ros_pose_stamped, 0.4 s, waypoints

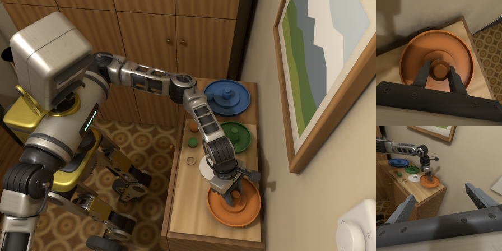R 353 -382 286, 66 71 -25, 73 -53 42, 110. L 585 -61 65, 33 -16 -93, -46 -89 -1, 38. Base. Camera 522 -406 881, -14 57 -81, 97 26 1
right_pose: {position: {x: 0.3526, y: -0.3822, z: 0.2856}, orientation: {x: -0.637, y: -0.471, z: -0.600, w: 0.112}}
right_gripper: {position: 0.1100}
left_pose: {position: {x: 0.5848, y: -0.0610, z: 0.0648}, orientation: {x: 0.953, y: -0.235, z: 0.184, w: 0.041}}
left_gripper: {position: 0.0384}
base: {forward: 0.0000, left: 0.0000, turn_left: 0.000}

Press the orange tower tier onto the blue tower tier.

right_pose: {position: {x: 0.3524, y: -0.3820, z: 0.2858}, orientation: {x: -0.637, y: -0.471, z: -0.600, w: 0.111}}
left_pose: {position: {x: 0.5657, y: 0.0225, z: 0.1089}, orientation: {x: 0.970, y: -0.148, z: 0.189, w: 0.024}}
left_gripper: {position: 0.0000}
base: {forward: 0.0001, left: 0.0000, turn_left: 0.000}
